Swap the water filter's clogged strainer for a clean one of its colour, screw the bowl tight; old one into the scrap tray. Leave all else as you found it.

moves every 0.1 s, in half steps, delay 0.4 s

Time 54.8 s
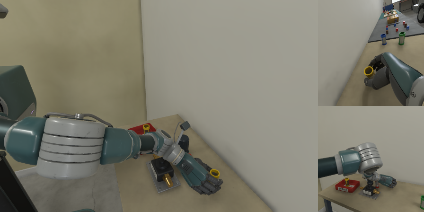C527 R546618347577560522528500404033t515522624i521570625m504570625r487571621l472571609e460547307

Rt500504499i500499499m500499499r500495500
Rt501510498i500497499m500498499
Rt501515497i500495498m500496499
R498486502t500511498i500495499
R498460502r500498500
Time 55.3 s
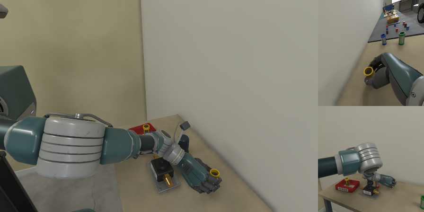C527 R546618347577560522528500404028t515522625i521564626m504567625r487563621l473563609e460547307

R489430505
R475410508
R449414515498498500500
R422434525500496500500
R398458532500494500500t500512497i500493498m501495498e486464482
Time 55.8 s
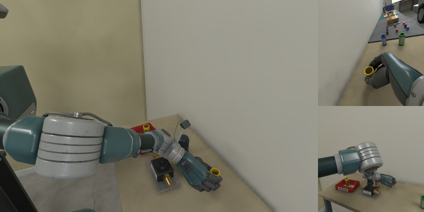C527 R546614347577560522528500404026t515525624i521565625m503567625r487560622l473562609e459544305

R390474537t501514497i499492498
R387482538500496500500
R387486538500496500500
R394488533500496500500i500492498
R407492529500496500500
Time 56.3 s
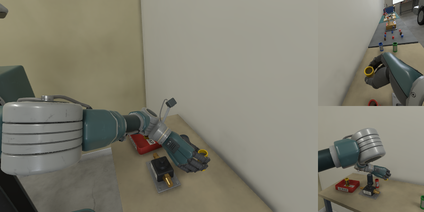C527 R529597352576560524531500405025t515525624i521565625m504566625r487560622l473562609e456533299

R432502523
R460518514500498500500
R481524507
R491516505
hold
